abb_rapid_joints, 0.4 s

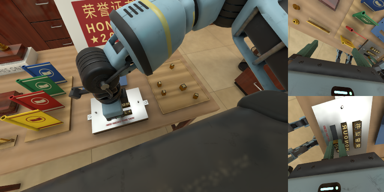R joints 138 11 -108 113 -80 71 12, 385 8 54, 1 0 -100, 100 -6 1, 15. L joints 152 65 -98 109 -71 105 -123, 450 350 233, 0 0 -100, 20 -98 0, 110. Torso joints 341. Base. Head -20 58. Camera 200 -24 427, 49 -18 -85, -35 -94 0
T_ROB_R: MoveAbsJ [138.3,10.6,-107.6,113.1,-80.2,70.7,12.0], vmax, fine, tool0;
T_ROB_R: g_MoveTo 15.3;
T_ROB_L: MoveAbsJ [151.9,64.7,-97.5,108.8,-71.3,104.7,-122.8], vmax, fine, tool0;
T_ROB_L: g_MoveTo 110.0;
Set_torso [340.9];
Set_base [0.0,0.0,0.0];
Set_head [-20.3,58.2];

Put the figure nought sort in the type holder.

T_ROB_R: MoveAbsJ [138.0,10.5,-107.9,113.1,-80.6,70.5,12.6], vmax, fine, tool0;
T_ROB_R: g_MoveTo 10.5;
Set_head [-20.2,58.1];
